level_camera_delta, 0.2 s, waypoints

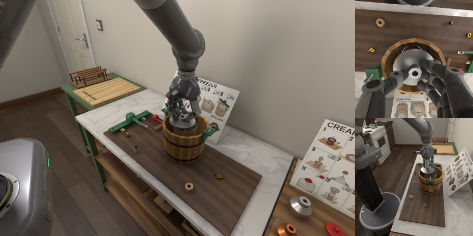R 43 392 595, 1 100 10, -75 -5 66, 27, tips 0 -24 175, 30 20 177, 0 26 178, -30 20 177. Base. Camera 627, 2 56 83, 100 -4 0

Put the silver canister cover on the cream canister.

R500506500500500500486t500503499i500499499m500496499r500500500 B500500500
